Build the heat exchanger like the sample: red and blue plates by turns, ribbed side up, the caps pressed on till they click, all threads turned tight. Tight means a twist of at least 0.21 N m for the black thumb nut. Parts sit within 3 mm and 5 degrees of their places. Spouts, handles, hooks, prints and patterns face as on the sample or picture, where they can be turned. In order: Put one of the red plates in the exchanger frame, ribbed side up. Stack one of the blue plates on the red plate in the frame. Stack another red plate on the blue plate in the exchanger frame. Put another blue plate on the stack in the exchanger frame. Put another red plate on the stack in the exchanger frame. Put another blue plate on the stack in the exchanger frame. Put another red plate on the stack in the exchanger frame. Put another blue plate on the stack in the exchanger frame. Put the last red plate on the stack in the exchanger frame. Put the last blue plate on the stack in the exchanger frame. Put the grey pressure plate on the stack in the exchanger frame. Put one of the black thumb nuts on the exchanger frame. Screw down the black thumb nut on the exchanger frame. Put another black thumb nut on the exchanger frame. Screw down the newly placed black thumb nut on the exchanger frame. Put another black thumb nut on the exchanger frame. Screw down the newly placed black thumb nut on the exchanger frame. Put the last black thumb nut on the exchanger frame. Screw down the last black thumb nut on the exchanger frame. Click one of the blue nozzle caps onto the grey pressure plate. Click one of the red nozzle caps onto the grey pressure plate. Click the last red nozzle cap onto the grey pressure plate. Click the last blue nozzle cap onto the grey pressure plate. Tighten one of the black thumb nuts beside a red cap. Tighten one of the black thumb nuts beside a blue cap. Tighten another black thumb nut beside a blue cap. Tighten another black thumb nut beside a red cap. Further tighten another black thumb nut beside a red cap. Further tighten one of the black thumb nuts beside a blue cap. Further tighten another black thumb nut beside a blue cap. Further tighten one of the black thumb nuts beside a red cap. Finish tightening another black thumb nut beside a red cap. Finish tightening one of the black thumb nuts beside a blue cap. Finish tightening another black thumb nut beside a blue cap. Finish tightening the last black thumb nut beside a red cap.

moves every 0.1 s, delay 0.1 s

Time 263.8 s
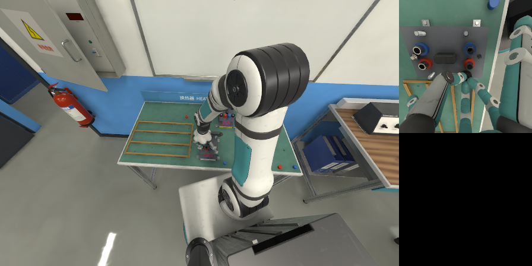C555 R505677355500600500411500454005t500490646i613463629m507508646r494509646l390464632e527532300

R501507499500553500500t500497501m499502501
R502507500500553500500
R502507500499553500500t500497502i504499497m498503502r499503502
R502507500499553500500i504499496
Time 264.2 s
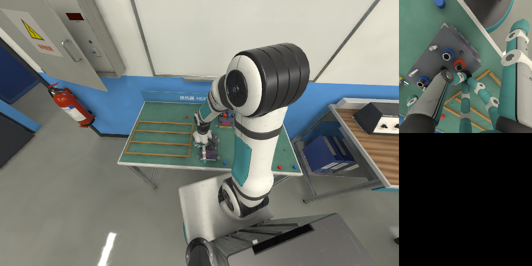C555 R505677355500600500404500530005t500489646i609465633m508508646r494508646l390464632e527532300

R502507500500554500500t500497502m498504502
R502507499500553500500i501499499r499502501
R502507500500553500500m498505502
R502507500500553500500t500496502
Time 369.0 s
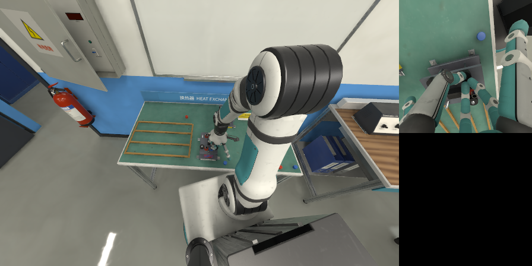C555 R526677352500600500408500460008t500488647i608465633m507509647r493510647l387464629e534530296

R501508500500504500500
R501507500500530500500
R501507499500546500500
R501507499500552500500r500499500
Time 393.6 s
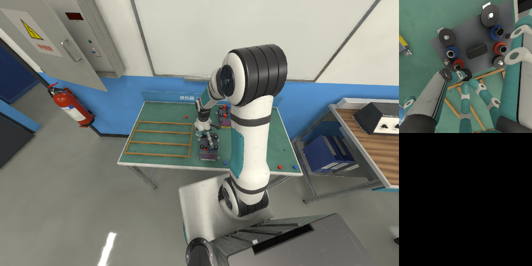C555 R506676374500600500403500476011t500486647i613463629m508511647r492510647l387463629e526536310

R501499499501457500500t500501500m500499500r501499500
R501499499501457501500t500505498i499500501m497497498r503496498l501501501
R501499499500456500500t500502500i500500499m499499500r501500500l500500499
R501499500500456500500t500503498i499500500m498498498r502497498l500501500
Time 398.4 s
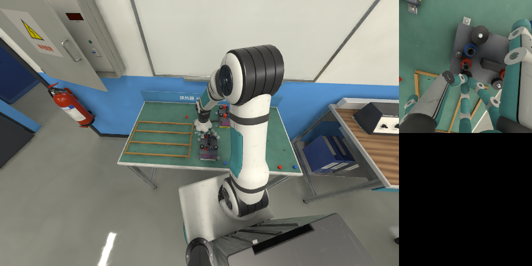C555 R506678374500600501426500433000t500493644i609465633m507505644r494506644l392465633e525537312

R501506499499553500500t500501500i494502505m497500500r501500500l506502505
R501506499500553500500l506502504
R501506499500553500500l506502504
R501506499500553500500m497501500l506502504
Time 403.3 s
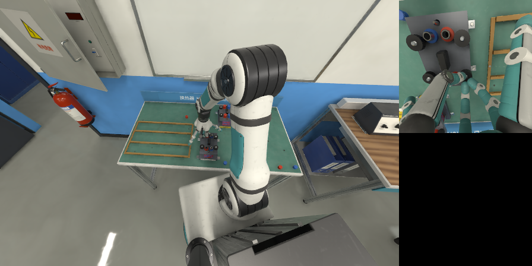C555 R506676374500600500446500584007t500489647i613463629m507509647r493509647l387463629e526536310

R501500499500449500500
R501500499500449500500
R501499499500448500500
R501499499500448500500
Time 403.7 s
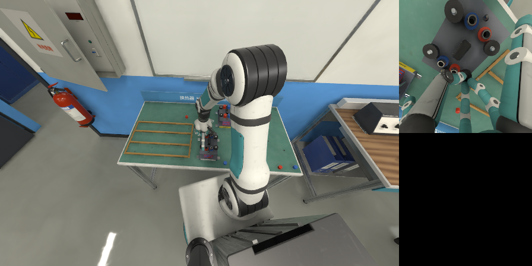C555 R506676374500600500402500522007t500489647i613463629m507509647r493509647l387463629e526536310

R501499499500448500500
R501499499500448500500
R501502500500458500500
R501509499500479500500
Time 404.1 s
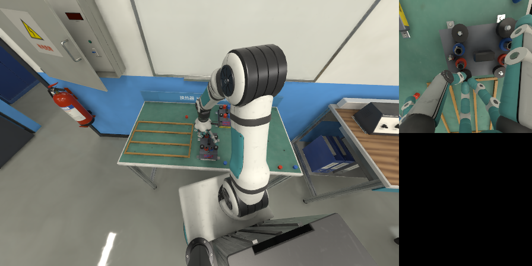C555 R506676374500600500415500447007t500489647i613463629m507509647r493509647l387463629e526536310

R501511499500504500500
R502508499500530500500
R502508499500546500500
R501508499500552500500t500499501m499500501
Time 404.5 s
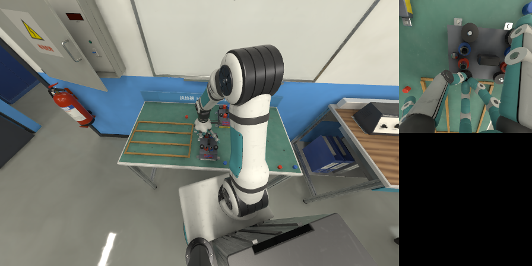C555 R505678375500600500415500447007t500489646i613463629m508509646r493509646l387463629e525537312

R501508498499553500500
R501508498499553500500m498501501r500500501
R501508499500553500500t500499501
R501508499500553500500
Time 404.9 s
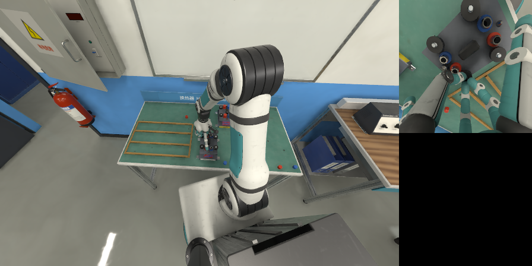C555 R505678375500600500402500521006t500489646i613463629m507509646r493509646l387463629e525537312

R501508498500553501500t500499501
R501508498499554501500m498502501r500501500
R501508499499554500500
R501508499499553500500t500498501
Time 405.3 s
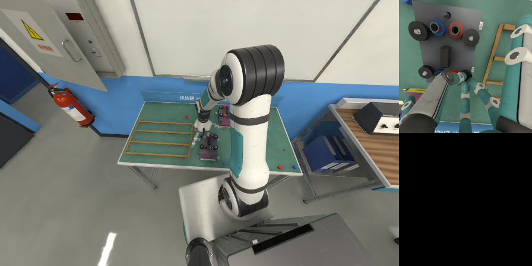C555 R505678375500600500454500589006t500489647i613463629m507508647r493509646l387463629e525537312

R501508499500553500500
R501508499500553500500
R501508499500553500500m498503501
R501508499500553500500
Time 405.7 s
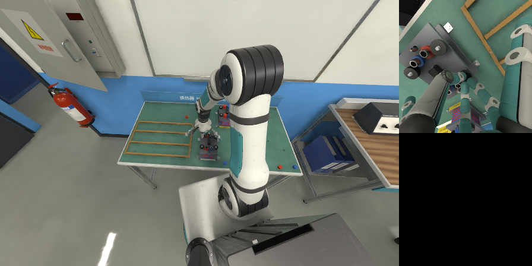C555 R506678375500600500519500598006t500489646i613463629m507508646r492509646l387463629e525537312

R501508499500553500500
R501508499500553500500m499503501
R501508499500553500500
R501508499500553500500m499504501
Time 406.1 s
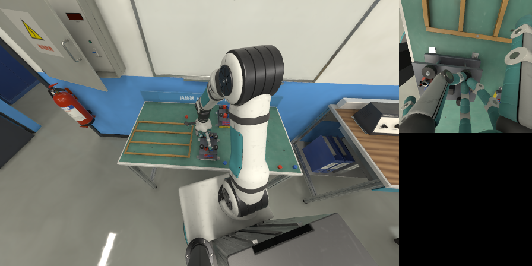C555 R506678375500600500583500556006t500489646i613463629m506509646r492509646l387463629e525537312

R501508499500553500500t500497501
R501508499500553500500r502501500
R501508499500553500500r502501501
R501508499500553501500t500497502m499504502
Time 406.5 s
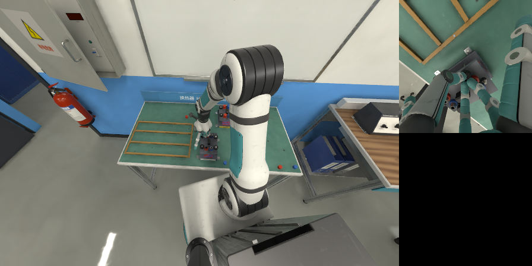C555 R506678374500600501598500482006t500489646i613463629m506509646r492509646l387463629e525537312

R501508499500553501500
R501508500500548500500m499504502r502502501
R501508500499530500500t500497502m499505502
hold
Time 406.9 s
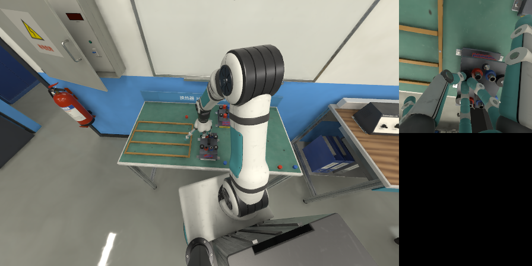C555 R506678374500600501560500420006t500489646i613463629m507508646r493509646l387463629e525537312

Rr502502501
Rr503502501
R501507499
R501502499t500496502
R501498499500496500500r503503501
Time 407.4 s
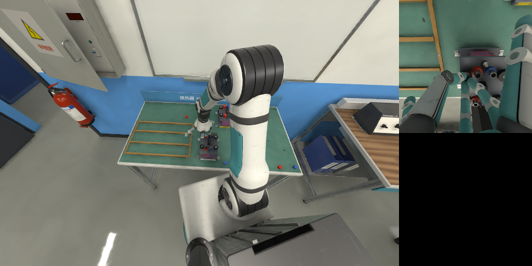C555 R506678374500600500553500415006t500489647i613463629m507509647r493509647l387463629e525537312

R502498499500477500500m500501500r501502500
R502499499501458500500t500499500m500499499r500499499
R501500499501450500500t500502499m499498499
R501499499500449500500m499498499
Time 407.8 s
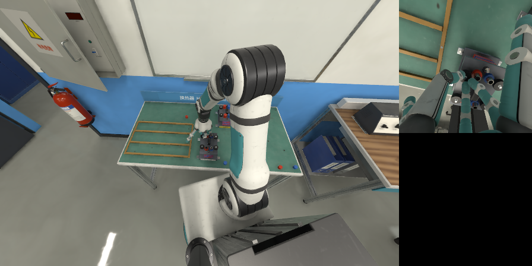C555 R506677374500600500583500444010t500486648i613463629m508511647r493510647l387463629e526537311

R501499499500448500500t500502499
R501499500500448500500
R501500499500448500500
R501500499500449500500t500501500
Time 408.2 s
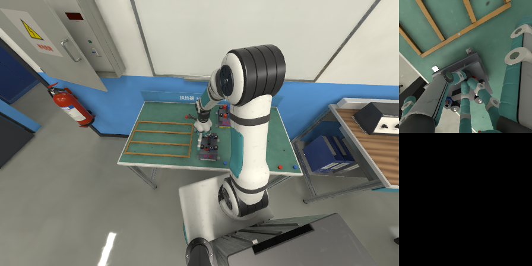C555 R506677374500600500598500518008t500488647i613463629m507510647r493510647l387463629e525537311

R501499499500449500500
R501499499500448500500
R501500499500448500500
R501500500500448500500
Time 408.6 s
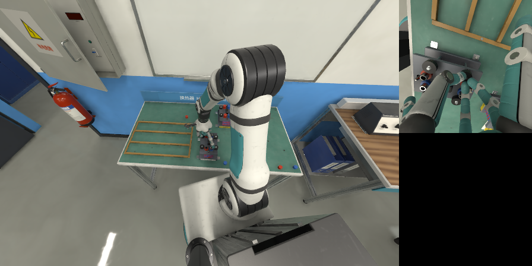C555 R506677374500600501557499582008t500489647i613463629m507510647r493510647l387463629e525537311

R501499500500448500500
R501499499500449500500
R501499499500449500500
R501500499500448500500
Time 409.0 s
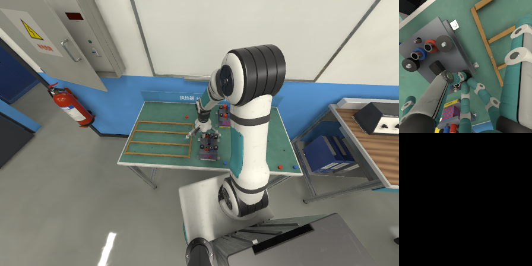C555 R506677374500600500484500599008t500489647i613463629m507510647r493510647l387463629e526537311

R501500500500448500500
R501499500500448500500
R502499499500448500500
R502499499500449500500
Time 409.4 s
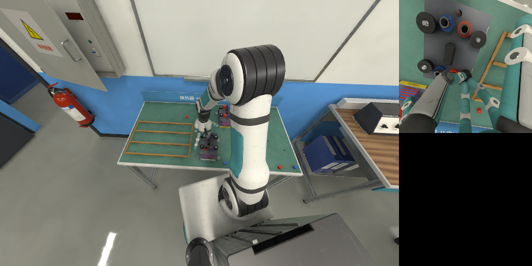C555 R506677374500600500419500558008t500489647i613463629m507510647r493510647l387463629e526537311

R501499499500449500500
R501499499500448500500
R501500499501448500500
R501500499501448500500
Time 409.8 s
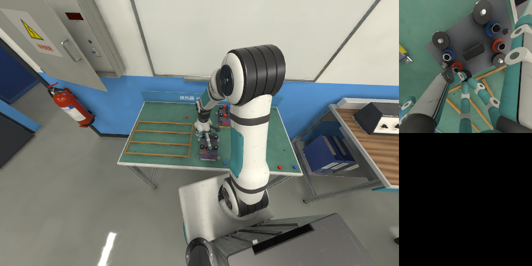C555 R506677374500600500401500485008t500489647i613463629m507510647r493510647l387463629e526537311

R501499499500450500500
R501503500500466500500
R501508500
R501508499500515500500
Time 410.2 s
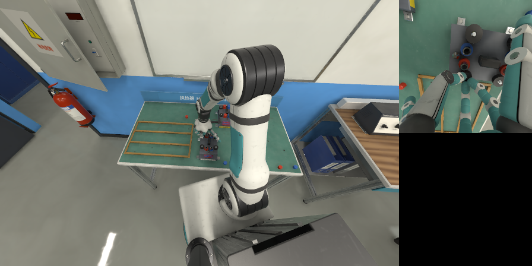C555 R506678374500600500426500432007t500489647i613463629m507510647r493510647l388463629e525537312

R501509499500538500500
R501509499500550500500t500499500
R501508499499553500500
R501508499499553500500
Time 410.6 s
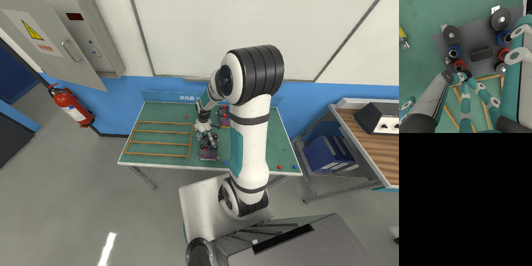C555 R506678375500600501402500480007t500489646i613463629m508509646r494509646l388463629e525537312

R501508499499553500500
R501508499500553500500m498501501r499500501
R502508499500554500500
R502508499500554500500m497502501
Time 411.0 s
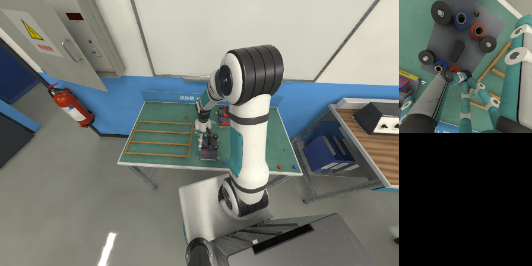C555 R505678375500600501416500555006t500488646i613463629m508508646r494509646l388463629e525537312

R502508499499553500500
R501508499499553500500
R502508499500553500500t500500501m497503501r499501501
R502508498500553500500r499502501
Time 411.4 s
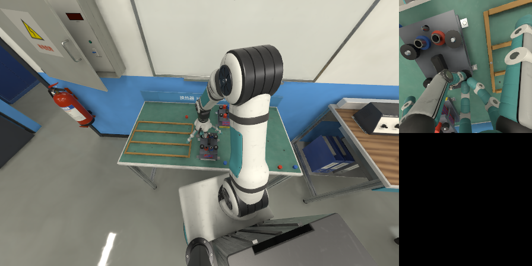C555 R505678375500600500479500598006t500488646i613463629m507508646r493508646l388463629e525537313

R501508498500553500500m497504501
R501508499500553500500r499502501
R502508499500553500500
R502508499500553500500
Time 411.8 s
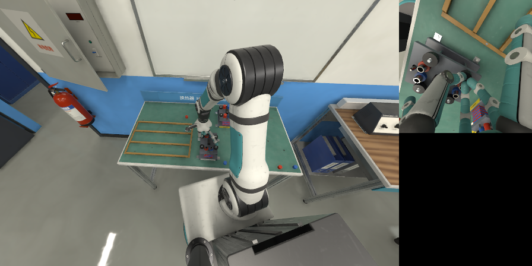C555 R505678374500600500553499585006t500489647i613463629m507509647r493509647l388463629e525537312

R502508499500553500500m498504501
R502508499500553500500
R502508499500553500500
R502508499500553500500t500498501r500502501
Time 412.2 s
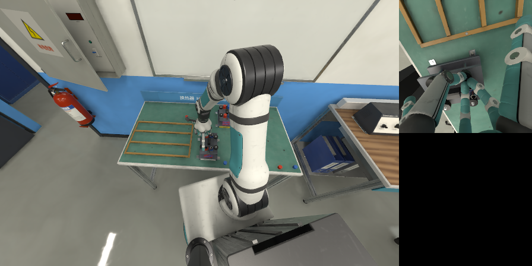C555 R506678375500600501599500514006t500489646i613463629m506509647r493509646l388463629e525537312

R502508499500553501500m498504501
R501508499500554501500
R501508499499554500500
R501508499499553500500m499505501
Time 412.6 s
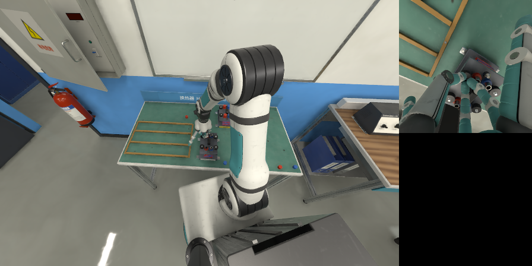C555 R506678375500600501585501448006t500489646i613463629m506509646r493509646l388463629e525537312

R501508499500541500500r500503501
R501508499500521500500t500497501
hold
hold
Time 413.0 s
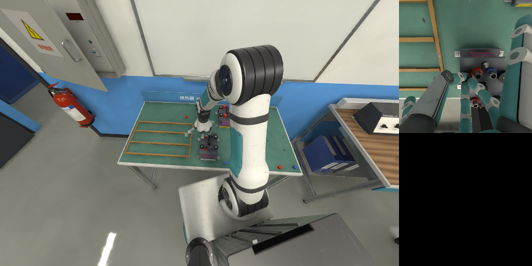C555 R506678375500600500553500415007t500490646i613463629m507509646r493510646l388463629e525537313

hold
R501502498t500501500i499501501m499500500r501500500l501501501
R502498498500497500500t500505498i497501503m497497498r503497498l502501503
R502497498500479500500t500507496i493502506m496495497r504495497l505502505
R501498499500460500500t500498501i501500499m500500501r500500501l499500500
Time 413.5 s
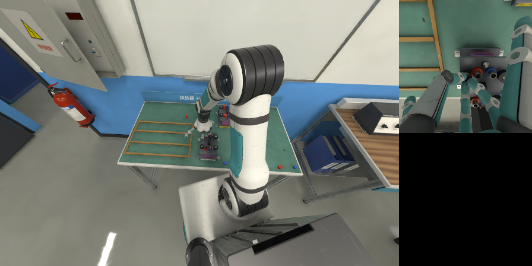C555 R506678374500600500554500416006t500490646i612464630m507509646r493509646l388464630e525537311

R501499499500451500500
R501499500500449500500r500502501
R501499500500448500500
R501500499500448500500
